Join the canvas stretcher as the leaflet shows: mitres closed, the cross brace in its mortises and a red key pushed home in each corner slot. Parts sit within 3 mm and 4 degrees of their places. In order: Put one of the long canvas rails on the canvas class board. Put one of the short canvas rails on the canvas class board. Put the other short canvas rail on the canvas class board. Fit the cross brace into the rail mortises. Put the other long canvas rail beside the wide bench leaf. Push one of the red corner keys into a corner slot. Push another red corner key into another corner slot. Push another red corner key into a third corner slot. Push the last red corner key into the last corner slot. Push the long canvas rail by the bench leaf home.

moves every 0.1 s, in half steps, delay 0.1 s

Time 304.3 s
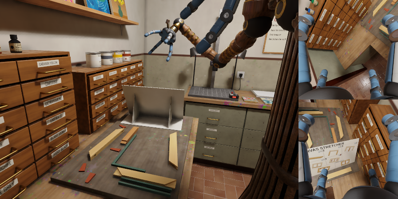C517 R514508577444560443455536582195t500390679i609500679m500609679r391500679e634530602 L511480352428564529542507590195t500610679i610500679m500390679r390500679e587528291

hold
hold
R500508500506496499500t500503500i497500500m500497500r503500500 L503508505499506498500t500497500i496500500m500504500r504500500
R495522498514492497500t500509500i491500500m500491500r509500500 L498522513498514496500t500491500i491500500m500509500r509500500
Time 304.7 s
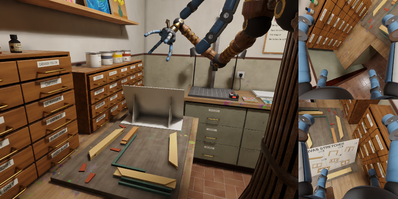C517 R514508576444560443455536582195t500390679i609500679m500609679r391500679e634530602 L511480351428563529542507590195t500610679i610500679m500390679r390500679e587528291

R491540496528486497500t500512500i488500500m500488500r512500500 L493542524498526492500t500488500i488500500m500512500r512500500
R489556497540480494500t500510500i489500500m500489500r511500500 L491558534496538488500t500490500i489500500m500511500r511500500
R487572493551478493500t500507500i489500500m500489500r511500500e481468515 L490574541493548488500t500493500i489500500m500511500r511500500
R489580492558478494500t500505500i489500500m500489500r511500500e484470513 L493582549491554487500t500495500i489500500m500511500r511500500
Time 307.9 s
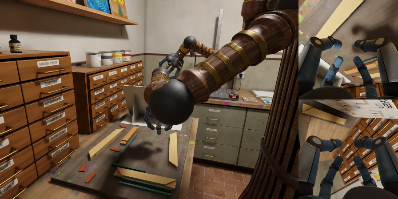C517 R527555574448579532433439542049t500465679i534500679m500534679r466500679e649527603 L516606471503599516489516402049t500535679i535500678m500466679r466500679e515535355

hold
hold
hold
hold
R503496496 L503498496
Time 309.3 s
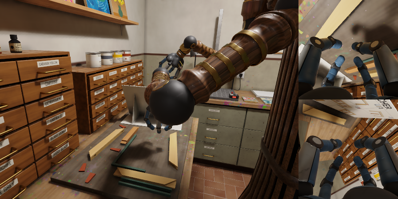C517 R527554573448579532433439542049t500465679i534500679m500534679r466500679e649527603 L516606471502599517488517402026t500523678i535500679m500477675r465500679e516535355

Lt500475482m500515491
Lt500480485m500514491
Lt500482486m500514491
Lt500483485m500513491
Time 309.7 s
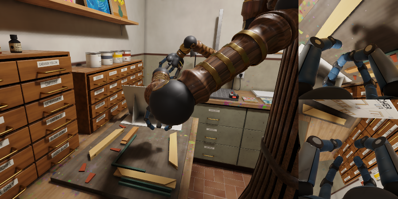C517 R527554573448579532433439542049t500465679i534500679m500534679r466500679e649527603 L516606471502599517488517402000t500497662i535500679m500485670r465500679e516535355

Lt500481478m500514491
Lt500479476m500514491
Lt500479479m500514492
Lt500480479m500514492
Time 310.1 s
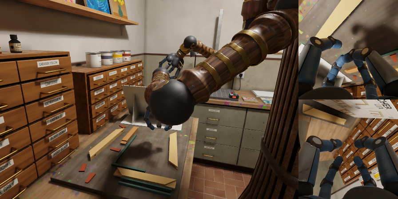C517 R527554573448579532433439542049t500465679i534500679m500534679r466500679e649527603 L516606471502599517488517402000t500488656i535500679m500480672r465500679e516535355

Lt500485479m500513492
L507502496t500489481m500512492
L515510494t500491482
L532522487t500495488m500512493
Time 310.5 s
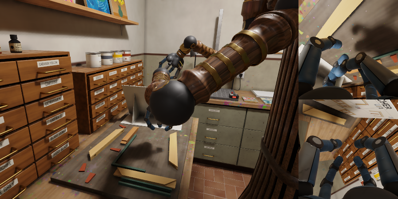C517 R527554573448579532433439542049t500465679i534500679m500534679r466500679e649527603 L517607471502599517488517402000t500470631i535500679m500490666r465500679e516535355

L551534481m500511494
L561544479m500511494
L566546478
L556542481501502502500m500511493
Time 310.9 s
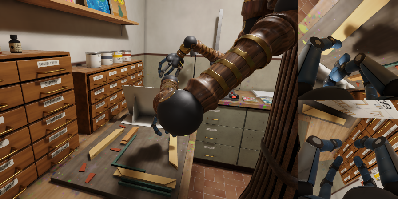C517 R527554573448579531433439542049t500465679i534500679m500534679r466500679e649527603 L528615468502599517488517402000t500467625i535500679m500494664r465500679e520540352

L539534488m500511493
L519526492
L506518494t500498496m500511493
L503512496
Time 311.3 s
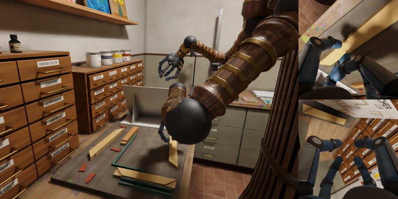C517 R527554573448579531433439542049t500465679i534500679m500534679r466500679e649527603 L535622466501598517487517402000t500468625i535500679m500496663r465500679e525544350

Lt500498497
Lm500511493
hold
hold
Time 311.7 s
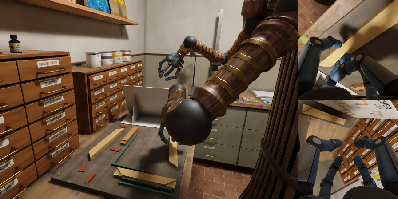C517 R527554573448579532433439542049t500465679i534500679m500534679r466500679e649527603 L535624466501598517487517402000t500468624i535500679m500497663r465500679e525545350

L502504499
L502512499
L502520499501500497500t500497497m500511493
L501526497
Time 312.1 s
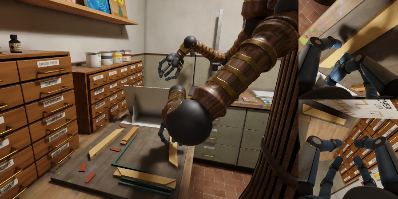C517 R527554573448579532433439542049t500465679i534500679m500534679r466500679e649527603 L535625466502598517487517402000t500469624i535500679m500497663r465500679e526545350

L501524497500498500500
L501516497
Lt500497498m500511492
Lt500498499
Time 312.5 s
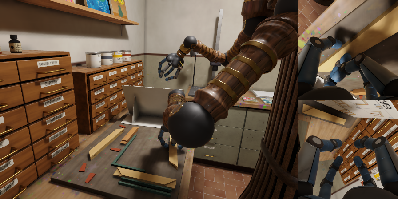C517 R527554573448579532433439542049t500465679i534500679m500534679r466500679e649527603 L535630466502598517488517402000t500468623i535500679m500498663r465500679e527547351

Lt500498499
hold
Li492500500r507500500
Lt500498498
Lt500498497
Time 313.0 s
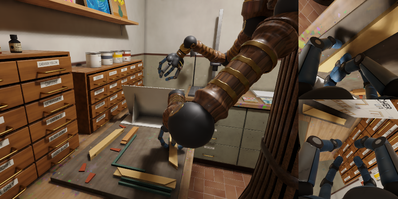C517 R527554573448579532433439542049t500465679i534500679m500534679r466500679e649527603 L535630466502598517488517402000t500468623i534500679m500498662r466500679e527547351

Lr503500500
Lt500498498i497500500r503500500
Lt500497499i496500500m500510493r504500500
Li495500499r505500499
Li494500498r506500498
Li493500497r507500497
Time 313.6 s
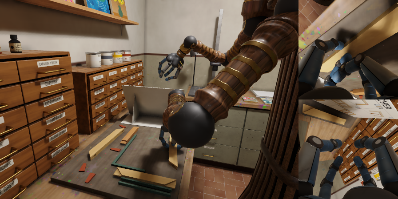C517 R527554573448579532433439542049t500465679i534500679m500534679r466500679e649527603 L535630466502598517488517402000t500468622i528500680m500499661r472500680e527547351

Li493500496
hold
hold
L502492499
L502484499
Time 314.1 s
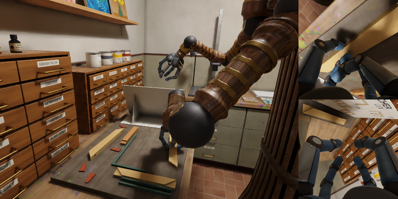C517 R527554573448579532433439542049t500465679i534500679m500534679r466500679e649527603 L535630466502598517488517402000t500468622i528500679m500499662r472500680e527547351

L501470497
L501456497
L499452498502496499500
L497460499500488500500
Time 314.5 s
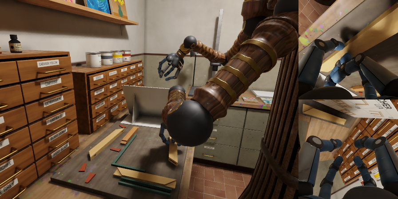C517 R527554573448579532433439542049t500465679i534500679m500534679r466500679e649527603 L535624466502598517488517402000t500467622i528500679m500499662r472500680e526545350

L491474500500476500500
L483486502500464500500e512518505
L477492503500452500500
L472496506500444500500
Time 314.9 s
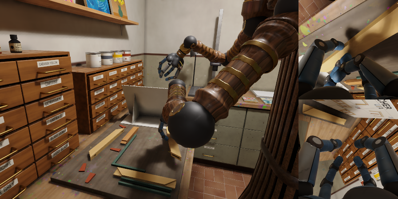C517 R527554573448579532433439542049t500465679i534500679m500534679r466500679e649527603 L532618466499598518506518402000t500468622i528500679m500499661r472500680e527547350

L471500504500440500500
L471500504500440500500
L472498506501440502500
L472498506499440503500
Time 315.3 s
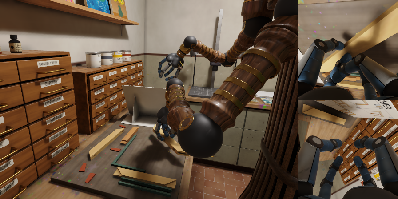C517 R527554573448579532433439542049t500465679i534500679m500534679r466500679e649527603 L525618468493598516547517414000t500467622i528500679m500499661r472500680e535556353

L471498504499440503500
L472500506501440502500e529534537
L472500506500440500500e527530542
L470498507498440501500e526530548
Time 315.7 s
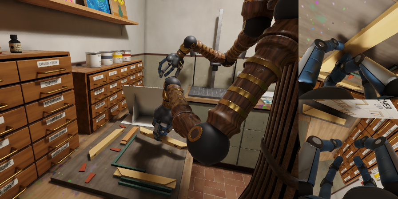C517 R527554573448579532433439542049t500465679i534500679m500534679r466500679e649527603 L518618470486598511581517444000t500468622i528500679m500499661r472500680e542564360

L470498507499440503500e524528549
L470500507499440503500e521524548
L470498507499440503500e518520550
L470498507501440502500e511514551
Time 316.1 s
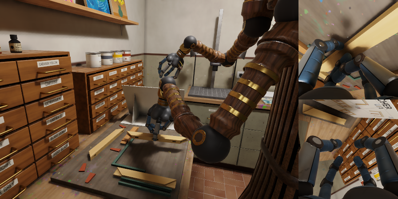C517 R527554573448579532433439542049t500465679i534500679m500534679r466500679e649527603 L511618471484599503598517486000t500467622i528500679m500499661r472500680e548570370

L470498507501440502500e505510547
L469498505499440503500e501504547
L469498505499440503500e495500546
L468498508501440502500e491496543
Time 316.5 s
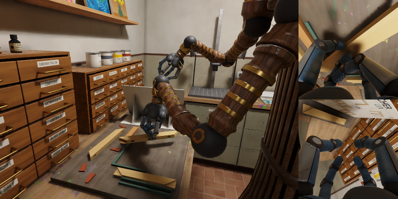C517 R527554573448579532433439542049t500465679i534500679m500534679r466500679e649527603 L504618473484599495593517531000t500467622i528500679m500499661r472500680e549573381

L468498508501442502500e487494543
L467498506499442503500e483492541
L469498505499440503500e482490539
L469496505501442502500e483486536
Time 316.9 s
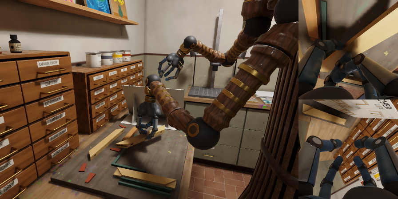C517 R527554573448579532433439542049t500465679i534500679m500534679r466500679e649527603 L496618474488598487570517569000t500467622i528500679m500499661r472500680e547572390

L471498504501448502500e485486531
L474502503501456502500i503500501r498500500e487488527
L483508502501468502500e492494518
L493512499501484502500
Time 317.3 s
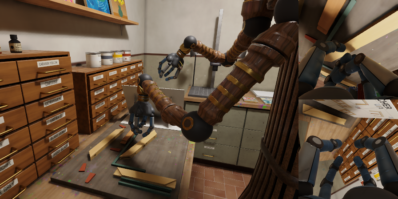C517 R527554573448579532433439542049t500465679i534500679m500534679r466500679e649527603 L490618476494598483537518591000t500467621i523500677m500499661r477500677e544569397

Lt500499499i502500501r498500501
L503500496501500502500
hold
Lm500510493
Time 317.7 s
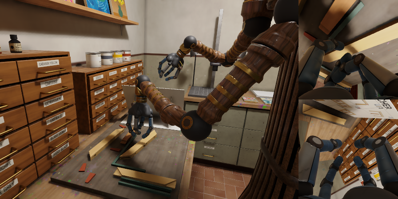C517 R527554573448579532433439542049t500465679i534500679m500534679r466500679e649527603 L489620476494598483530518594000t500468622i527500679m500500661r473500679e544569398

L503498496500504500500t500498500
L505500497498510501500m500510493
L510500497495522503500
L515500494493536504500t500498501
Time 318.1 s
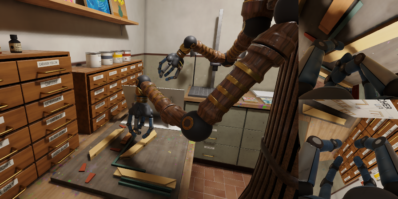C517 R527554573448579532433439542049t500465679i534500679m500534679r466500679e649527603 L489620476493598483533518593000t500468621i527500679m500500661r473500679e544569398

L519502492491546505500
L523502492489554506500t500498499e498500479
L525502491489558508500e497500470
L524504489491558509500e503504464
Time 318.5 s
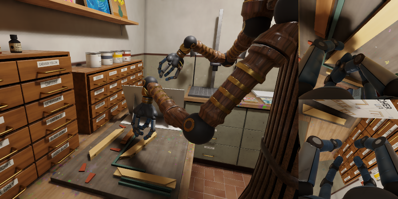C517 R527554573448579531433439542049t500465679i534500679m500534679r466500679e649527603 L493621475483597480561526575000t500468621i528500679m500500661r473500679e545570394

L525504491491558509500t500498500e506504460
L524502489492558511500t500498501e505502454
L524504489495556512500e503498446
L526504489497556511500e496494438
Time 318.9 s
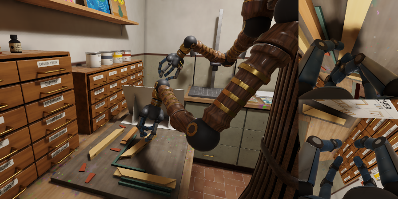C517 R527554573447579531433439542049t500465679i534500679m500534679r466500679e649527603 L497621474467593485585536540000t500467621i528500679m500500661r473500679e547571384

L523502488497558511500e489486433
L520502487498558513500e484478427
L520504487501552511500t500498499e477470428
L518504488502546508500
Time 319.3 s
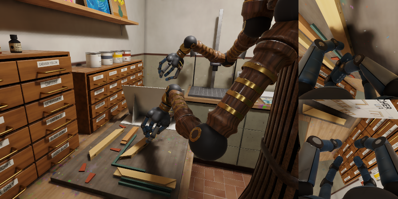C517 R527554573447579531433439542049t500465679i534500679m500534679r466500679e649527603 L501622472455589500589545499000t500468621i528500679m500500661r473500679e545569369

L513506491501534506500
L509512495502522504500t500498500m500510493
L505522497500510500500t500498501
L503532496
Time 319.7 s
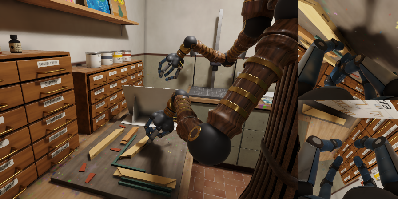C517 R527554573448579531433439541049t500465679i534500679m500534679r466500679e649527603 L504624471451586514583550476000t500467620i528500679m500500660r473500679e542563357

L502528499502500499500
L501518497
L498510496
L496502497t500499500
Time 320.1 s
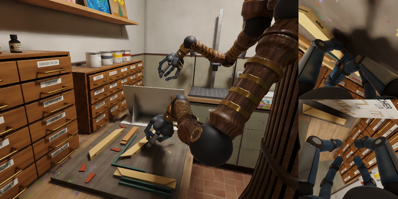C517 R527554573448579531433439542049t500465679i534500679m500534679r466500679e649527603 L505630471452587514583550475000t500467621i528500679m500500660r473500679e543564357

L491498500t500499499
L486498503t500499500
L480498504m500510493
L473498505t500498501m500510493
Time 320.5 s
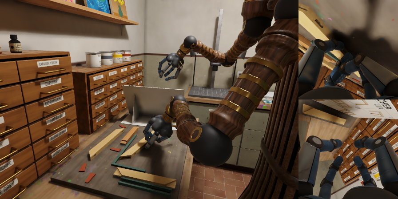C517 R527554573448579532433439542049t500465679i534500679m500534679r466500679e649527603 L503630472452587514583550475000t500468620i527500679m500501660r473500679e542564358

L472498506e483492511
L474498507t500498502
L473498505
L476498506i499499501
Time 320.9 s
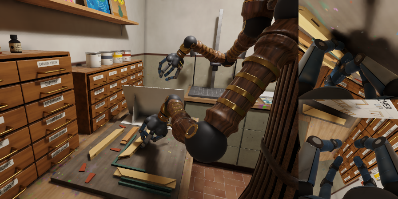C517 R527554573448579532433439542049t500465679i534500679m500534679r466500679e649527603 L496630473452587514583550475000t500467620i527500679m500501660r473500679e540563360

L480500504t500498500i499498501
L484498504i499498500
L488498502i500499499
L493498499i500500499
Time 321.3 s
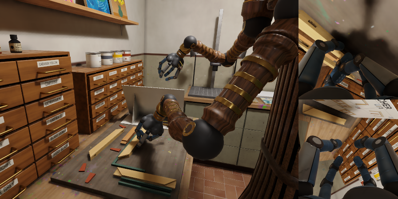C517 R527554573448579532433439542049t500465679i534500679m500534679r466500679e649527603 L491630475452587514583550475000t500467620i527499680m500501660r473500679e538562362

L496498497t500498502i501501500
L497498499
Li502500500
Lr499498500
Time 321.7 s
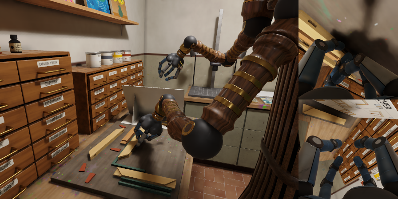C517 R527554573448579532433439542049t500465679i534500679m500534679r466500679e649527603 L490630475452587514583550475000t500467620i527501679m500501660r473501679e538562362

Li503497501r499497500
Lt500499500r499495500
Rt500505500m500507500 Li502495502r499494500
Rt500512501m500508499 Lr499494500
Rt500518496m500509499
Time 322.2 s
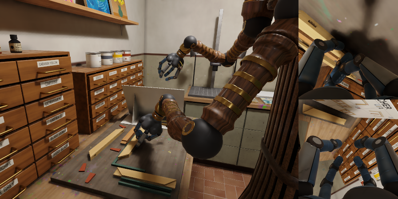C517 R527554573448579532433439542050t500466679i534500679m500536679r466500679e649527603 L490630475452587514583550475000t500468620i527500679m500502660r473500679e538562362

Rt500528484m500510500
Rt500530479m500512501
Rt500525481m500513501
Rt500519485m500512501
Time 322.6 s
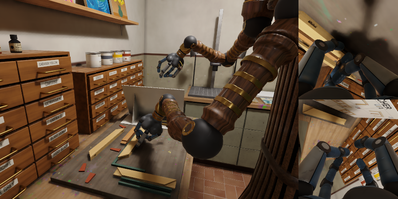C517 R527554573448579532433439542031t500497665i534500679m500548678r466500679e649527603 L491630475452587514583550475000t500468619i527500679m500502659r472499679e538562362

Rt500517485m500508500
Rt500516479
Rt500517477
Rt500512482
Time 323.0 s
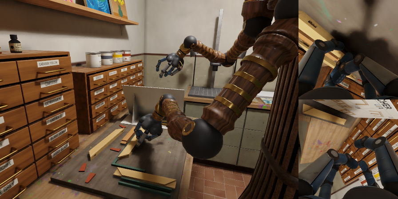C517 R527554573448579532433439542017t500522644i534500679m500559679r466500679e649527603 L491630475452587514583550475000t500468620i527500679m500502659r472499679e538562362

Rt500507487
hold
Rt500501494
R500506500t500500497 L502498495
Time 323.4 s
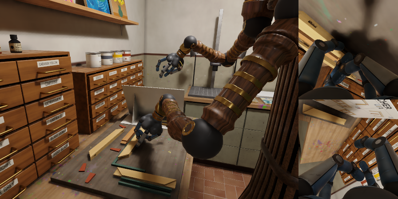C517 R527554573448579532433439542006t500534624i534500679m500560679r466500679e649527603 L491630475452587514583550475000t500468619i527500679m500502659r472499679e538562362

R496520505499498498500t500500499 L508498494
R491546512497494495500 L508492494
R488570520495490491500t500500501e514508492 L504486495i499503499m500510493r501505501
R484592529494488489500e514508492 L504472498r501505501
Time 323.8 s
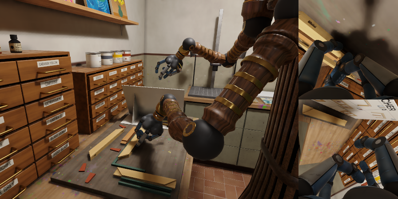C517 R525560575449580530431441541005t500534621i534500679m500560679r466500679e650529602 L491630475452587514583550475000t500468620i529496680m500502659r472495678e539562361

R483596532494488489500e508508494 L504460498r501504500
R492558518497492495500e503506496 L503472496t500498501
R499514503499496498500e500502500 L501490497t500498502
hold
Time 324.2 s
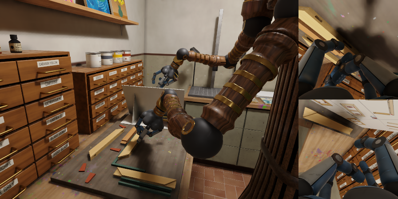C517 R522578581452585523424447537005t500534622i534500679m500560679r466500679e652530601 L492624475452587514583550475000t500468619i527500679m500503659r473500679e537561361

R503496496 Lt500498503
hold
hold
R501508502 L504494498t500499501
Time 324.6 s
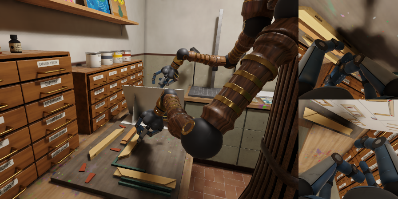C517 R522578580452585522423447537005t500534622i534500679m500560679r466500679e653530601 L492624474452587514583550475000t500467619i527500679m500502660r473500679e537561361

R498522505499498498500 L505486497t500499500
R491558516496492493500 L500470484500498500500
R482594530496488488500 L494452467500496500500t500498501m500510492
R478612535495486487500e470506500 L487448441500494500500t500498502m500510492e497482456
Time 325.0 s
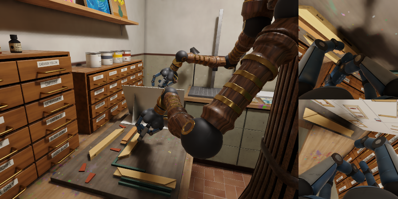C517 R521585583454587520421450535005t500534622i534500679m500560679r466500679e652531601 L492620473452587514583550476000t500468619i527500679m500503659r473500679e537560360

R478614535495484487500e462502502 L479452418501492502500t500498503e503476437
R481604533495486487500e460506501 L476456400501488502500m500510493e514476424
R483592527496488488500e458508498 L474458389499486503500e520474419
R488572520498490492500e464508497 L472458385499488503500e524470417
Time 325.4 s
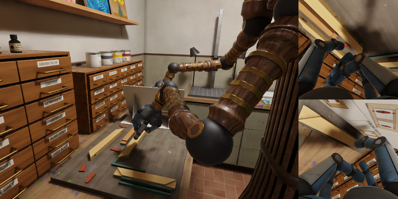C517 R516609591462592512413460528006t500534622i534500679m500560679r466500679e645533601 L488610457450586512584551481000t500467619i527500679m500503659r473500679e539556346

R496552514500494496500e475508495 L471458386500488500500t500499501e527468420
R498532505 L472460385500486500500e529466423
R500518500 L472458385499486503500e533464426
L472458385499486503500e535464429
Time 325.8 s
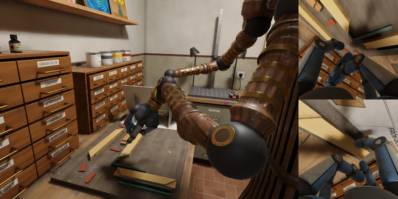C517 R514622594465593509410464524005t500534622i534500679m500560679r466500679e640535600 L482601433448585507585552490000t500468619i527500679m500503659r473500679e546549327

R502500499 L472458385498486501500t500498502m500510492e536462433
L471460386498488501500t500498503e539462438
L472458388499488503500e543462441
L472458388499486503500e543462445
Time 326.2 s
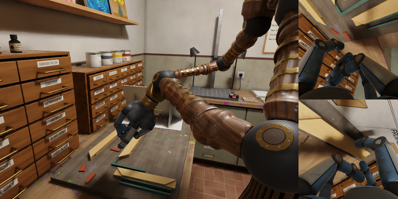C517 R514623594465593509410464524006t500534622i534500679m500560679r466500679e640535599 L475592408446584502584554497000t500467618i527500679m500504658r473500679e555540311

L472458388498486501500e541460449
L475462398500488500500t500499501e538466457
L480468413501490502500m500510493e533470464
L487476437499492503500
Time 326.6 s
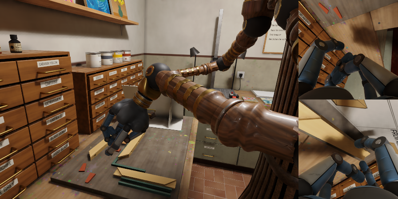C517 R514623594465593510410464524005t500534622i534500679m500560679r466500679e640535599 L469583384446584497584554505000t500468619i527500679m500504658r473500679e566532300

R502498499 L491484462t500498502m500510493
L497492481
Lt500498503m500510492
hold
